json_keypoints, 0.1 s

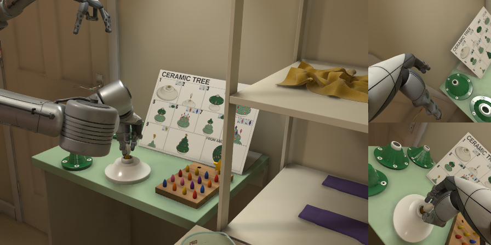R 636 -133 92, -1 -1 -100, 77 64 -2, 27, tips 15 29 134, 26 72 136, 7 72 136, -11 44 71. L 697 238 409, 0 0 -100, -100 0 0, 104, tips 9 10 133, 26 -112 135, 6 -113 135, -11 -44 72. Base. Camera 86 -1229 655, 54 76 -36, 82 -57 2
{"right": {"points": [637.7, -131.5, 211.7, 618.0, -148.4, 92.2, 654.2, -118.0, 91.3], "thumb": [15.0, 28.6, 133.8], "index": [25.8, 72.1, 135.5], "middle": [6.5, 72.2, 135.6], "ring": [-11.1, 43.6, 70.8]}, "left": {"points": [697.2, 238.3, 529.1, 635.1, 238.3, 409.3, 758.8, 238.2, 408.9], "thumb": [8.7, 10.1, 133.0], "index": [25.8, -112.4, 134.9], "middle": [6.5, -112.6, 135.3], "ring": [-10.5, -43.7, 71.7]}, "base": [0.0, 0.0, 0.000]}

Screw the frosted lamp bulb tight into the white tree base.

{"right": {"points": [638.5, -133.0, 212.9, 625.1, -154.6, 93.2, 649.1, -113.3, 92.6], "thumb": [14.9, 28.6, 133.8], "ring": [-11.1, 43.7, 70.5]}, "left": {"points": [697.1, 238.6, 529.1, 635.0, 238.5, 409.3, 758.7, 238.5, 409.0], "thumb": [8.8, 10.0, 133.1], "index": [25.9, -112.5, 134.8], "ring": [-10.6, -43.7, 71.6]}, "base": [0.2, -0.2, 0.000]}
